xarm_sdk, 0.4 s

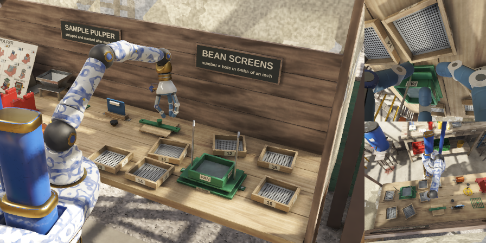R 524 -267 978, -29 -22 -93, 57 -82 2, 34, tips 0 -25 146, 22 12 147, -21 12 146. Base. Camera -1124 -730 1859, 86 21 -47, 25 -97 3
arm.set_servo_cartesian([524.3, -267.3, 978.5, 179.0, 21.1, 34.7])
arm.set_gripper_position(201)
arm.move_thumb(0.0, -25.2, 146.4)
arm.move_index(21.8, 12.1, 146.5)
arm.move_middle(-21.3, 11.9, 146.2)
base.move(0.0, 0.0, 0.0)

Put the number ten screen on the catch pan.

arm.set_servo_cartesian([542.6, -232.9, 904.7, 172.6, 18.5, 16.6])
arm.set_gripper_position(204)
arm.move_thumb(0.0, -25.7, 146.5)
arm.move_index(21.4, 12.0, 146.3)
arm.move_middle(-21.7, 11.7, 146.3)
base.move(0.2, 0.1, 0.0)
